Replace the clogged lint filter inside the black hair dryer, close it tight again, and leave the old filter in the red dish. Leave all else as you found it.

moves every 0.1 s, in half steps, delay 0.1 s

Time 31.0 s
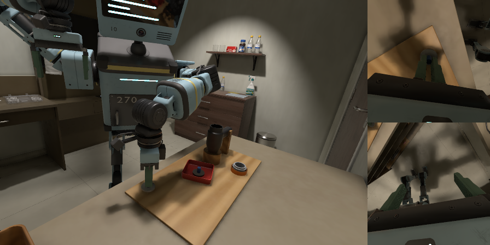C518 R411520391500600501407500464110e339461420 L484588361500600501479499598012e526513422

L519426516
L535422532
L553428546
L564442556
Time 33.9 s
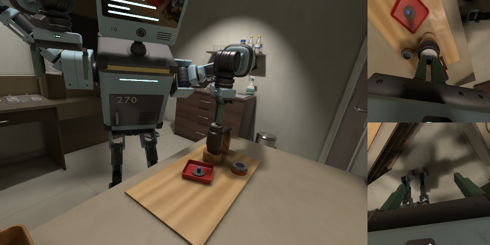C518 R411520391500600501407500464110e339461420 L539551408500600501478499598012e577492474

L500512500
L500512500
L500510500
L500508500
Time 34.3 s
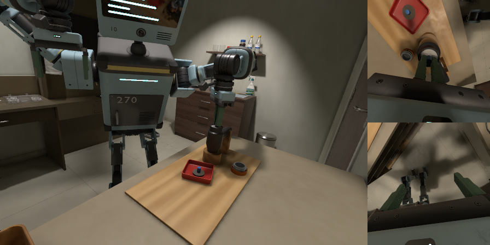C518 R411520391500600501407500464110e339461420 L539553408500600501478499598012e578493474

L500506500
hold
hold
L500502500500500500513
hold
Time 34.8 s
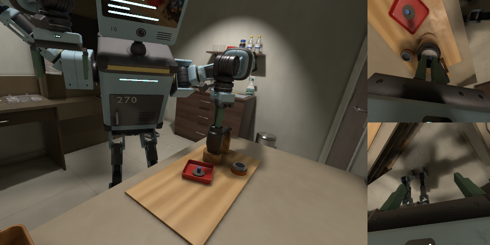C518 R411520391500600501407500464110e339461420 L539554408500600500478500598012e578494474

hold
hold
L502486499
L502462499
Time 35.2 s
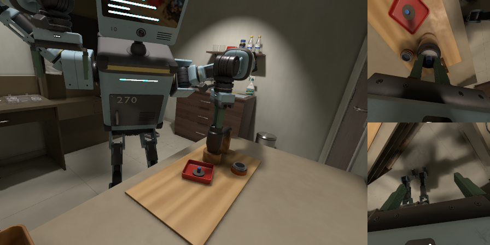C518 R411520391500600501407500464110e339461420 L539554408500600500478500598025e578494474

L518456489
L546476471
L564508459500500500540
L571536455500500500540e500518484
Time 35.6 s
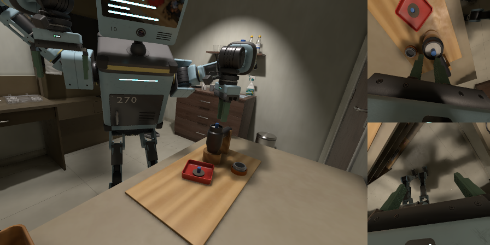C518 R411520391500600500407500464110e339461420 L544547405500600500478500598025e577492474

L566556460500500500540e499520482
L559568464499500498537
L546578471
L532588479
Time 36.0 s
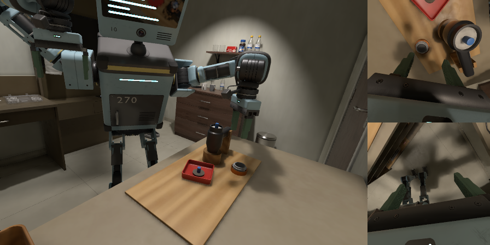C518 R411520391500600501407500464110e339461420 L558558396500600501478499598072e577497470

L519586487
L509572494
L502548499
L500520500
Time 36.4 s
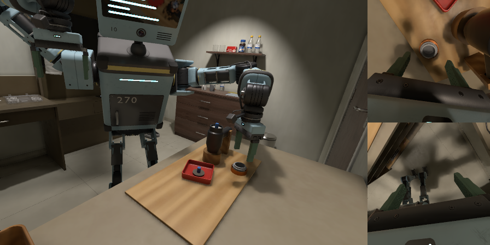C518 R411520391500600501407500464110e339461420 L563576393500600501479499598080e578506466

hold
hold
L498520501500500500496
L496540501
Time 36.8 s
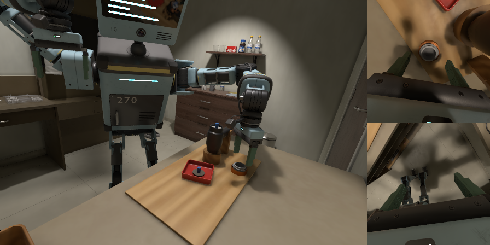C518 R411520391500600501407500464110e339461420 L563579393501600501478500598080e578507466

L498550501
L500546500e498512492
L500534500
L500520500
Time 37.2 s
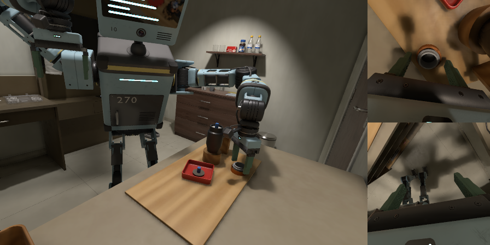C518 R411520391500600501407500464110e339461420 L563588393500600501479499598076e577510464

L501510502
L500502500
hold
L500500500500500500460
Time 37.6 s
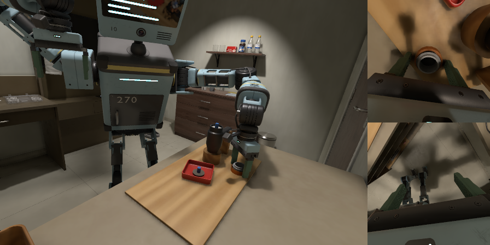C518 R411520391500600501407500464110e339461420 L563591393500600501478500598076e577511464

L500500500500500500460
L500500500500500500460
L500500500500500500460
L500500500500500500490
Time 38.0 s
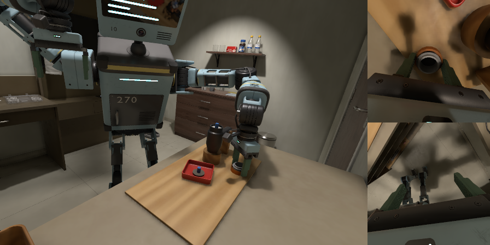C518 R411520391500600501407500464110e339461420 L563591393500600501478499598058e577511464

L500500500500500500490
L500500500500500500490
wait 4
L500486500
L499474498
L499462498
L498456501499500502500
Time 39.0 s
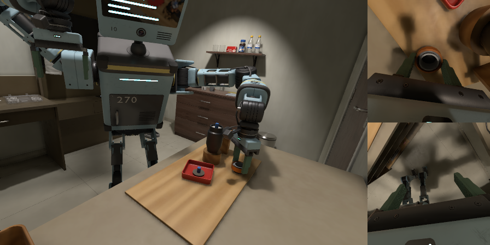C518 R411520391500600501407500464110e339461420 L563587393500600501479500598058e577510464

L495442497493500514500
L491432496489500528500
L488424495488500534500
L486424493486500535500
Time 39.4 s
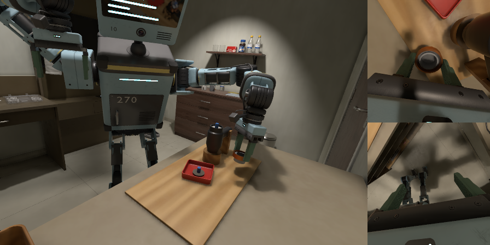C518 R411520391500600501407500464110e339461420 L561574392487599495478502598058e579507469

L479424491486500535500
L474426488486500535500
L469428485486500535500e503494510
L462432483488500532500
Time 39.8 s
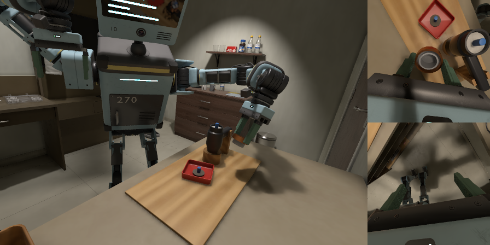C518 R411520391500600501407500464110e339461420 L556556389459590484477506597058e581507475

L455434479486500533500
L448440476486500535500
L446448475486500535500
L439452473486500535500
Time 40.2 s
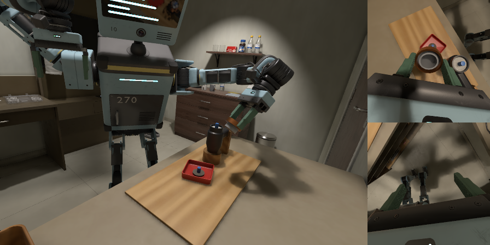C518 R411520391500600501407500464110e339461420 L546544385440577477475509596058e581507475

L435456472486500535500
L435458472486500533500
L435460474486500533500
L434460476486500535500
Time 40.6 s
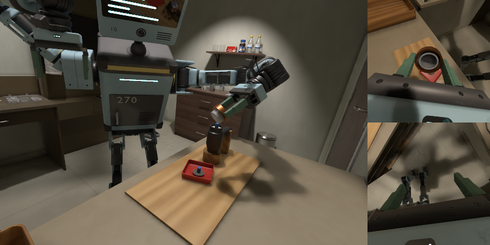C518 R411520391500600501407500464110e339461420 L532534379423557470472513595058e581510472

L434460478486500535500e496516486
L437460479486500535500
L445468486486500535500
L458476490488500532500
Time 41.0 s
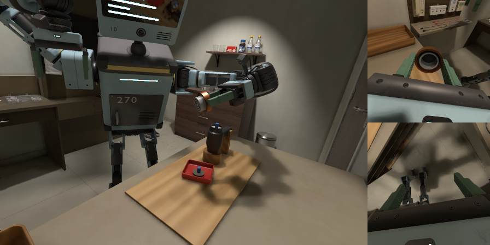C518 R411520391500600501407500464110e339461420 L518525375412532466469514594058e580514469

L478486495492500519500
hold
hold
hold
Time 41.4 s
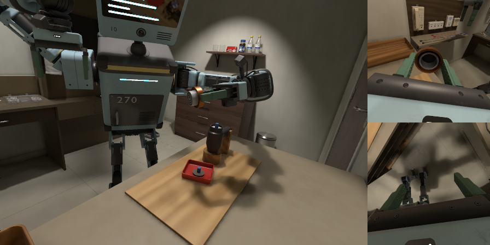C518 R411520391500600501407500464110e339461420 L514523374409520465467515593058e580519468

hold
R501500496498500499500
R500500492495500497500
R500502485493500498500
R500502477491498496500
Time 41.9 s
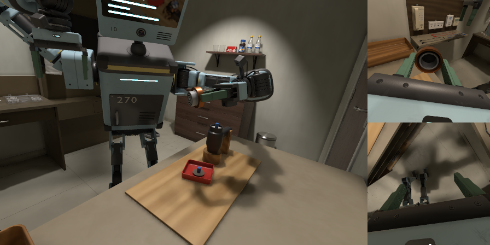C518 R411520390501600498407500464110e339461420 L514523374409520465467515593058e580519468

R503500470488498493500
R503500464483498492500e492502508
R501500458480498493500e492500510
R500496452477496492500e490504509
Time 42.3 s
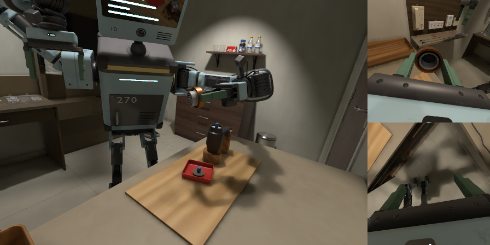C518 R412520381506599486408500462110e337462421 L514523374409520465467515593058e580519468

R501494448475494490500e486508508
R499492442472494489500e486508508
R500488438470492489500e484510508
R500484436466492490500e484510508
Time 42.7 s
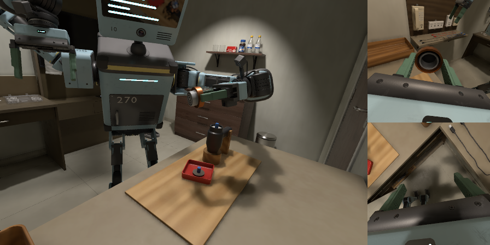C518 R412519369515593467410499457110e334464423 L514523374409520465467515593058e580519468

R500480436464490491500e482512509
R500474436463486491500e480512511
R500470436458484490500e480514511
R498464438457482493500e478516512
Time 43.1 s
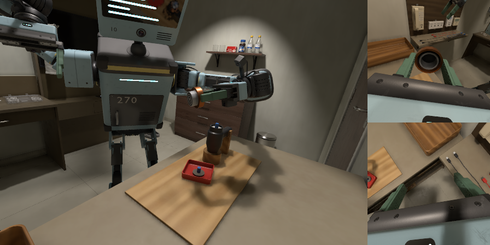C518 R412514356525581447413493450110e331466424 L514523374409520465467515593058e580520468

R500460444457480495500e478518510
R501458448455478495500e478518510
R503456456454476498500e478518510
R505456465452474500500e478522510
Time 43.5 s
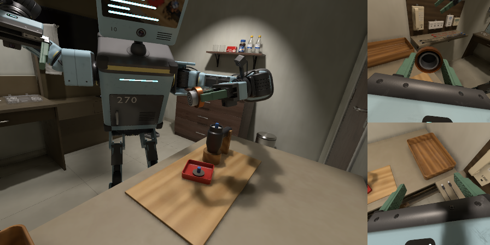C518 R412505344538559428422479441110e327469426 L514523374409520465467515593058e580519468

R508458475451470502500e478524510
R511458487452468504500e478524510
R514462496453466508500e479524508
R516470506453464510500e479528506
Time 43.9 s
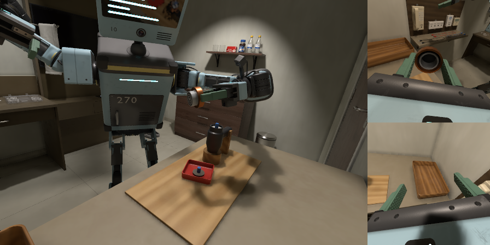C518 R414495340557530423441451437110e321475429 L514523374409520465467515593058e580520468

R515478519453462510500e477532506
R511488526457462509500e472540505
R498498525467466498500e468556502
R480508511489474480500
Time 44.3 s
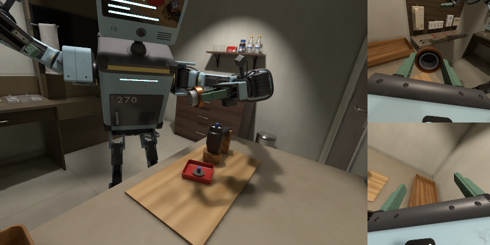C518 R417492344574513434459430441110e317481430 L514523374409520465467515593058e580519468

R467516492515484461500
R467520476534492448500
R478524471543492443500
R495528472545488445500e495594466
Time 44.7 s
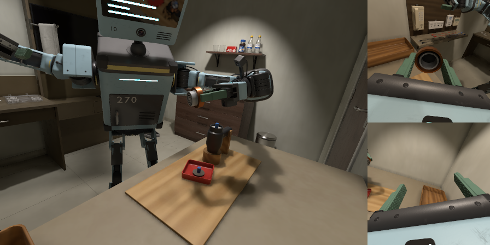C518 R410497341582493443445460426110e309505426 L514523374409520465467515593058e580519468

R517532477546482449500e507588455
R537532482546476453500e519582447
R552530486542474456500e528574441
R565528489539472461500e538564438
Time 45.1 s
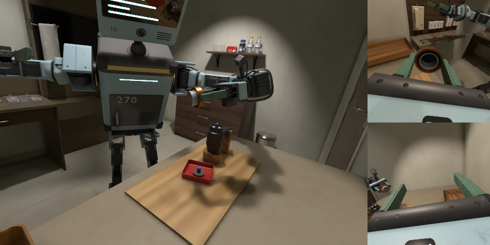C518 R415503337585482451451503413110e311519419 L514523374409520465467515593058e580519468

R577522494533468469500e547550434
R585522501527468476500e553542434
R593520507521468484500e557528435
R598518512517466487500e562518436
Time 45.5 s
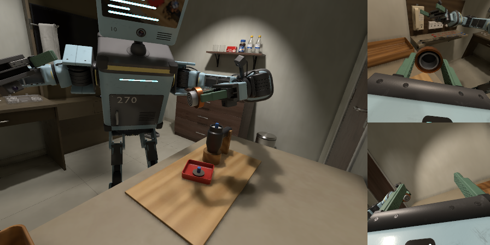C518 R432508337590472466476533409110e321531404 L514523374409520465467515593058e580520468

R600516519516466492500e565508440
R602516527514468496500e566500443
R602514535511468501500
R597514539507470504500
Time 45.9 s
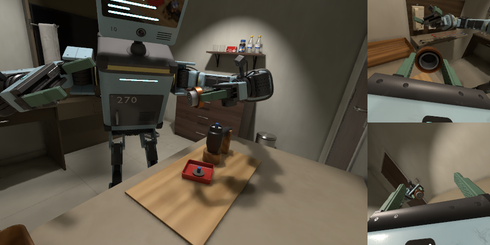C518 R454511341594470486501544410110e336533391 L514523374409520465467515593058e580519468

R589514541506470507500
R584516544505472511500e563468463
R578516546504474514500e560462468
R571516543502476514500e559464472
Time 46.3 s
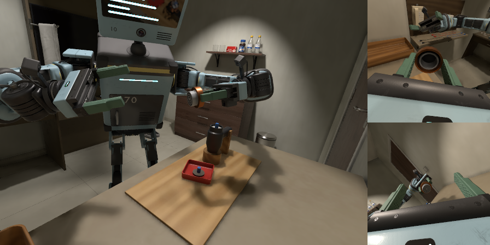C518 R474515350597476507519549415110e350529381 L514523374409520465467515593058e580519468

R562518540502478514500e556466477
R554516540500480515500e549466483
R546516535497482513500e548468485
R541516531497486513500e543470489
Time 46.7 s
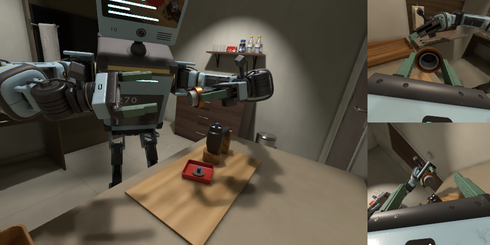C518 R488518359596485523527552419110e362521376 L514523374409520465467515593058e580520468

R534518528499488513500e537470492
R527512524499490513500e530470496
R523512519497490511500
R519512516496492509500
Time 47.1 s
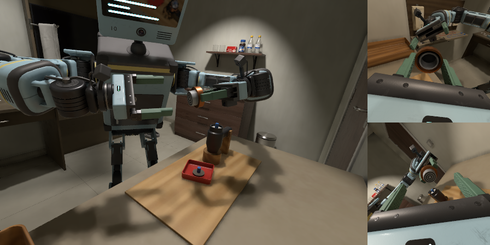C518 R495522366594496533530553421110e372514374 L514522374409520465467515593058e580519468

R513512511498496509500
R508504508499496504500
R505504505499498502500
hold
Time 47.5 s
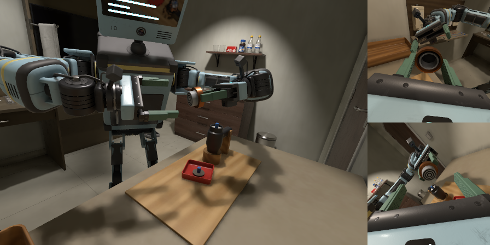C518 R498524367593500536531554421110e374512373 L514523374409520465467515593058e580519468

hold
R515502509493500489460
R531504515486500479460
R539506515483500475460
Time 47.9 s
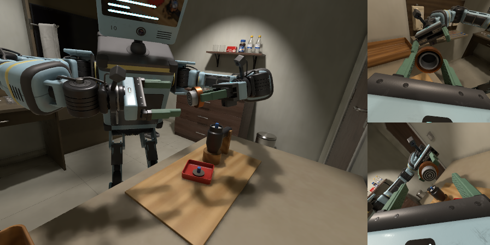C518 R500524369593497536533549419094e376514373 L514523374409520465467515593058e580519468

R536502511483502474473
R530500513483502474500
R526500512483502475500
R523498510490500484500
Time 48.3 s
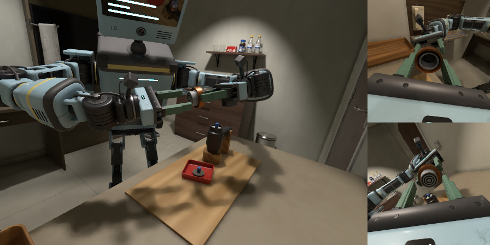C518 R507524371592483536540531414060e383526373 L514523374409520465467515593058e580519468

R521496509
R514496507
hold
hold
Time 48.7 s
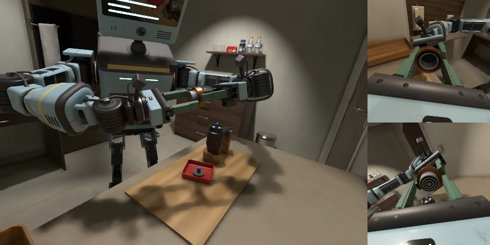C518 R511524373591480537541526413060e387530373 L514523374409520465467515593058e580519468

R498500501500500500475
R500500500
hold
R500500500
hold
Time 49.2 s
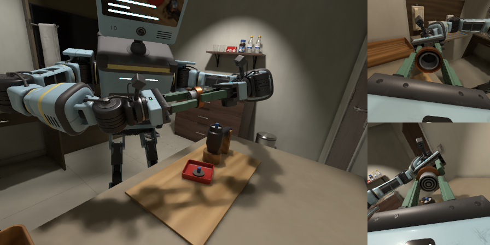C518 R511524373591480537541526413042e387530373 L514523374409520465467515593058e580519468

hold
R500500500500500500492
hold
hold
L500500500500500500526
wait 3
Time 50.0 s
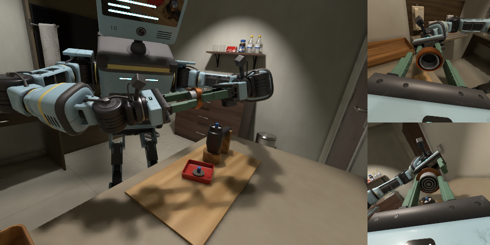C518 R511524373591480537541526413041e387530373 L514523374409520465467515593084e580519468

hold
hold
R499502502493498506500 L512498505
R497508505484494517500 L530494513
R495512505475490523500 L549488520
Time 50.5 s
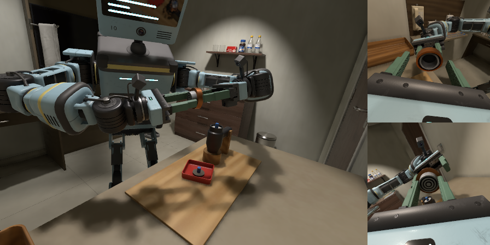C518 R511524373591483538541525413041e387528373 L515523374409520465467515593084e580519469

R493514506474488526500 L562484525
R493514506474488527500 L574484528
R493514506474490527500 L578482531
R493514506474490526500 L574482530
